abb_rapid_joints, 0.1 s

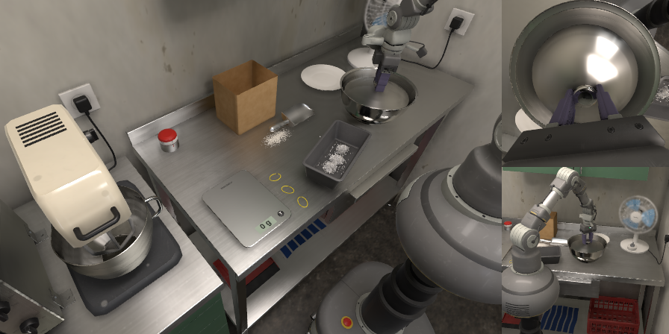R joints 38 44 9 98 -10 39 -63, 470 -268 136, -1 0 -100, -65 76 1, 40. Torso joints 281. Camera 51 649 734, 51 -42 -75, -64 -77 0
MoveAbsJ [37.9,44.4,9.2,98.2,-10.4,38.6,-63.3], vmax, fine, tool0;
g_MoveTo 39.9;
Set_torso [281.3];

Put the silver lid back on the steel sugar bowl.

MoveAbsJ [37.7,46.1,8.8,98.3,-10.7,36.8,-63.1], vmax, fine, tool0;
g_MoveTo 30.3;
